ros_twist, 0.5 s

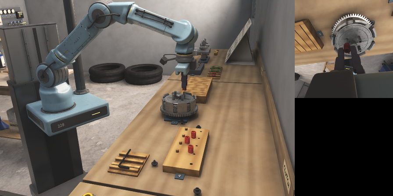R 600 323 129, 0 0 -100, 53 -85 0, 15. Base. Camera 1305 -438 460, -73 59 -35, 64 77 -5

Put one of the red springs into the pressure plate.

twist: {linear: {x: -0.003, y: 0.000, z: -0.009}, angular: {x: 0.00, y: 0.00, z: 0.00}}
gripper: {position: 0.006}
cmd_vel: {linear: {x: 0.000, y: 0.000}, angular: {z: 0.000}}
